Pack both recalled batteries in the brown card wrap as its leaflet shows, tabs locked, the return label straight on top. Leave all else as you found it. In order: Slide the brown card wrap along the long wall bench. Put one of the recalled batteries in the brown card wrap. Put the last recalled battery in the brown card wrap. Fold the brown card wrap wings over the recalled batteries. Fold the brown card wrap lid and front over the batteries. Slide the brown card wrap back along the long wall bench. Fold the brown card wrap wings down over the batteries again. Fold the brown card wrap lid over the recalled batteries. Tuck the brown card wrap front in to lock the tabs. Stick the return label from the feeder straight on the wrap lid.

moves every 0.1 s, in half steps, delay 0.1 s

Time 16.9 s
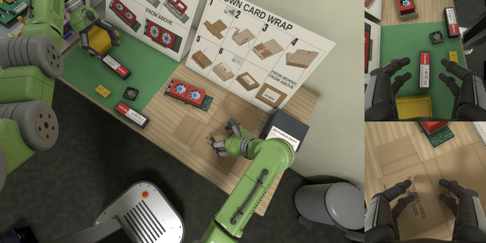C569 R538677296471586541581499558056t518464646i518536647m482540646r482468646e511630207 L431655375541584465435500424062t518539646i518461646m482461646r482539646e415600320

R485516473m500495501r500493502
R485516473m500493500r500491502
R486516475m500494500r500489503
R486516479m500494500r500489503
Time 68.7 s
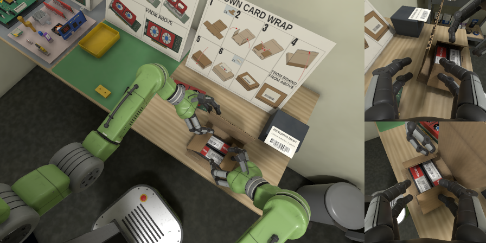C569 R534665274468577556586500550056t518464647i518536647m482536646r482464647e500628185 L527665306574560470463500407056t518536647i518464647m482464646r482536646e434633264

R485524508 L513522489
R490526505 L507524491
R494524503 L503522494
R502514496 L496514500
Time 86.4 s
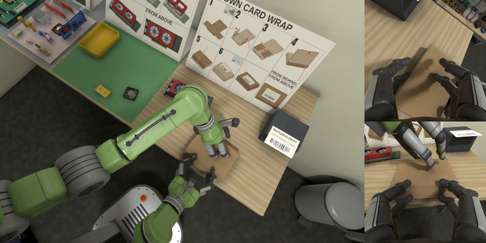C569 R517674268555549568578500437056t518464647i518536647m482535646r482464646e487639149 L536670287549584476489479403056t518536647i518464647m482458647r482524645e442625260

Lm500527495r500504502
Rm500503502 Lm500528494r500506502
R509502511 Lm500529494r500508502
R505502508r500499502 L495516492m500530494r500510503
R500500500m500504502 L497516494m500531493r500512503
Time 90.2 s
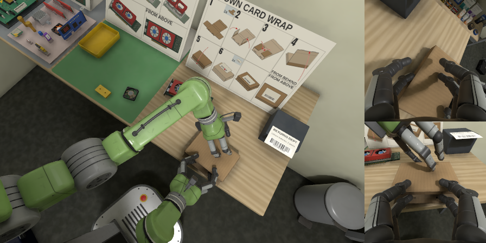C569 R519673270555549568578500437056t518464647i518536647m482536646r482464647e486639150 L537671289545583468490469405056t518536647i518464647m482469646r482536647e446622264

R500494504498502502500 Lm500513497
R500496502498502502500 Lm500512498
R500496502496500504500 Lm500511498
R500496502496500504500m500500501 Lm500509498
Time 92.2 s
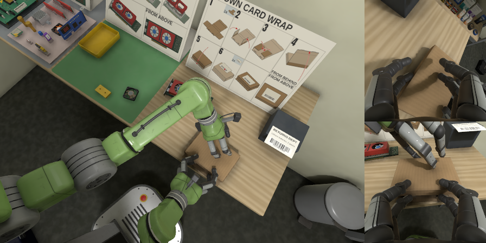C569 R518674269552557564578500437056t518464647i518536647m482536647r482464646e486638152 L537671288545583468491468406056t518536647i518464647m482465647r482536647e446623264

R500504500494500505500m500499500
R500504500494500505500 Lm500502499
R500506500494500505500
R500506500492500505500
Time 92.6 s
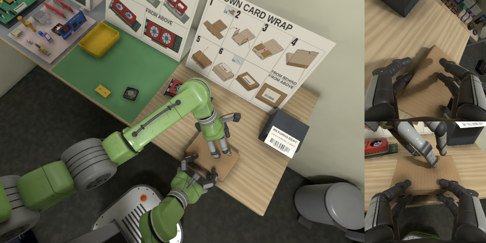C569 R518674269550561562578500437056t518464647i518536646m482536647r482464647e485638153 L537671288545583468491468406056t518536647i518464647m482464646r482536647e446623264

R500508498493500507500m500501500
R498510498491500507500 Lm500503500
R498510498491500507500r500501499
hold
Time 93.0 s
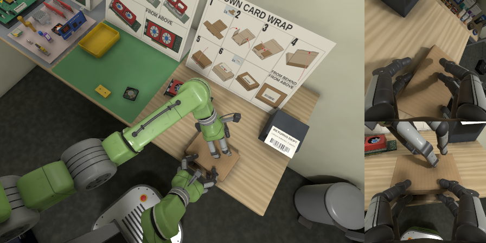C569 R518674269548565559578500437056t519465646i518537646m482536647r482463647e485637155 L537671288545583468491468406056t518536647i518464647m482464646r482536647e446623264

Ri500499501
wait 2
R500510498500500502500i500499501
R500508498
R500506498502500500500
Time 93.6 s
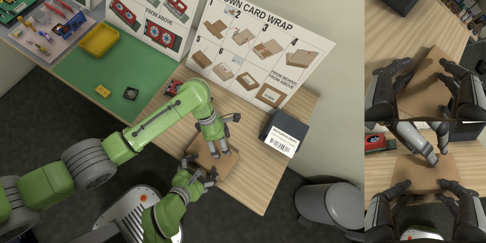C569 R518674269548566558578500437056t519464647i518536646m482536647r482464646e485637156 L537671288545583468491468406056t518536647i518464647m482464646r482536647e446623264

R500504498t500499500
Lm500504501
R498506498
R498506500
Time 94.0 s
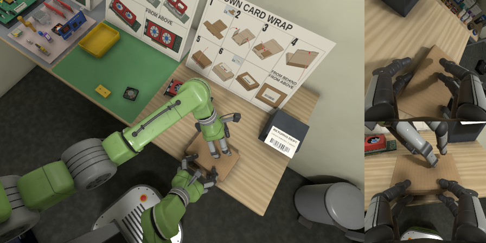C569 R518675269548565559578500437056t519463647i518536647m482536647r482464646e485637155 L537671288545583468491468406056t518536647i518464647m482464647r482536647e446623264

R500508500t500501500
R500510500m500499500
R500510500 Lm500504499
R500510500r500500501
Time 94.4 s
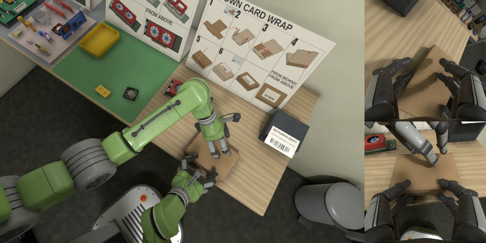C569 R518675269548565559578499437056t519464647i518536647m482536647r482464646e485637155 L537671288545583468491468406056t518536647i518464647m482464647r482536647e446623264

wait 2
R500506500r500499501 L500500500
R502502502 L502500502
R506500503 L505500506498496500500
R511500509500498502500 L507498511500494500500m500504499
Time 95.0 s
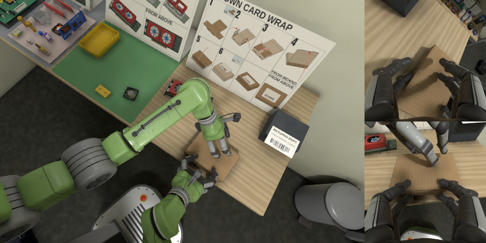C569 R518675269548565559578499437056t519464647i518536647m482536647r482464647e485637155 L537671288545583468491468406056t518536647i518464647m482464647r482536647e446623264

R515500513500494502500 L510498515500494500500m500503499
R515500513500494500500 L512500515500494500500
R515500511500494500500 L512500515500494500500
R513498509 L510496515500494500500
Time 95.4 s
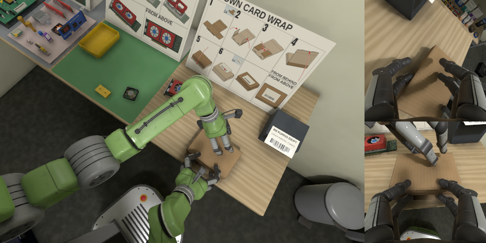C569 R521675271546565560580500440055t519464647i518535647m482536647r482464647e484638157 L539671291546583469495468406056t518536647i518464647m482465646r482536647e448622266

R502490498502496500500i500501500r500500499 L510484515502496500500m500502500
R493476491 L514472519506498497500t500497500i500503500m500501500r500497500
R493448493 L524454524510500497500t500491500i500509500m500499501r500491500
R500426498498500500500t500503500i500497500m500497500r500503500 L533440529514502495500t500488500i500512500m500498501r500488500
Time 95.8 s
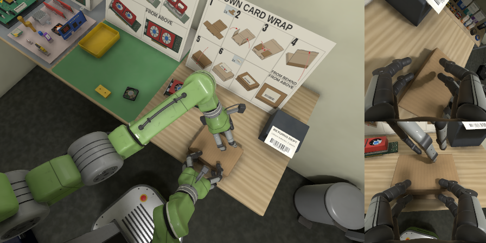C569 R522673272544565562581500442056t519464647i518536647m482536647r482464647e484637156 L542669295547584471497469405055t518535647i518464647m482467646r482536647e450621267

R510426501492494499500t500508500i500491500m500492500r500508500 L535440529514502495500t500497499i500505499m500506500r500495499
R518438502487488493500t500512500i500488500m500488500r500512500 L533452527513502493500t500490497i500515496m500521496r500485496
R526460499485480487500t500512500i500487500m500488500r500512500 L528470519509500491500t500497500i500504500m500504500r500496500
R530480495484476483500t500505500i500494500m500495500r500510500 L523484514507500491500i500501501m500503501r500499501
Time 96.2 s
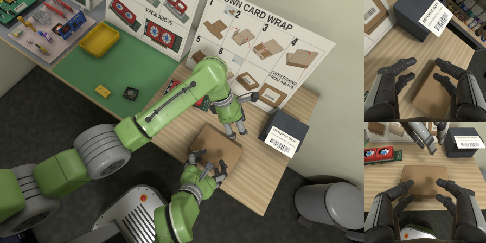C569 R523659272543567561584496446041t519472647i518529647m482529647r482471646e484634160 L549657302550584478495478403033t518525646i518476646m482474646r482524646e456616271

R533490491482474482500t500505500i500494500m500495500r500505500 L521490510505500491500t500496499i500506499m500506499r500494499
R533488491482472480500t500502499i500496499m500496499r500502499 L521490508505502489500t500500501i500498500m500502500r500501500
R533490491482472480500t500510497i500486495m500486496r500512496 L519492508505502489500t500501501r500502501
R533492491482472480500t500502499i500496498m500497499r500503499 L519492510505500489500i500496501m500497501
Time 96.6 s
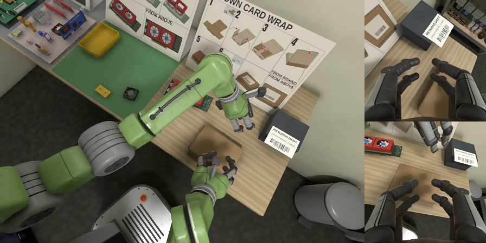C569 R530655271540569560591479464024t519480646i518520647m482521647r482480646e483634162 L554655304555582481493482402023t518520646i518481645m482480645r482518645e458616272

R533492491482472480500t500508498i500488496m500489496r500512497 L519494510505500489500t500501500i500498501
R533490493482472482500t500496502i500506502m500505502r500495502 L521492510505500489500r500501500
R533490493480472482500i500507503 L521490512505500491500
R531490491480472480500 L519492510505500491500
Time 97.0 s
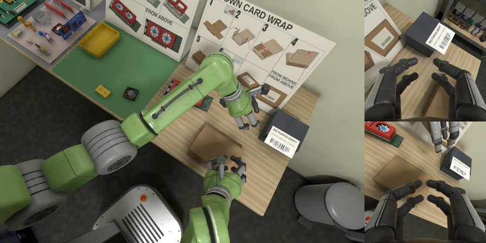C569 R538654269538571559592462487009t519486645i518511644m482512644r482488644e483633165 L559653307560578484491486401030t518523647i518477647m482477646r482522647e459616273

R531490491482472480500r500497501 L519494510505500489500
R531490491482472480500 L519492510505500489500
R533490491482472482500 L521490510505500489500
R533490493482472482500 L521492510505500491500
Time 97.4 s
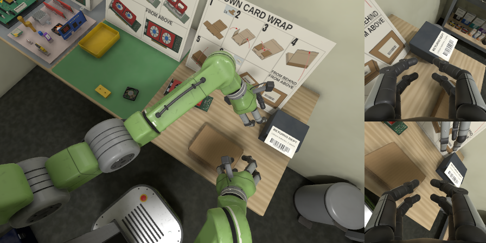C569 R545652268536574557586449511022t519481647i518518647m482519646r482481646e485633170 L563652310565575486490490401030t518523647i518477647m482477646r482523647e460616274

R533492493482472480500 L521492510505502491500
R533490491482474480500 L519494510505502491500
R531490491482474480500 L519492510505500489500
R531490491482472480500 L519492508505500489500
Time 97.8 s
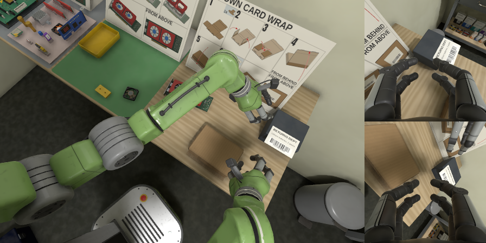C569 R552651266535576555573441534022t519481647i518519647m482519646r482481646e488632174 L568651312569571488489494401030t518523647i518477647m482477646r482523647e462616275

R531490491480472482500 L519490508505500489500
R533490493482474482500 L521492510503500490500
R540490502490476479500 L529496509503500490500
R552490515498480478500 L541502508503500488500
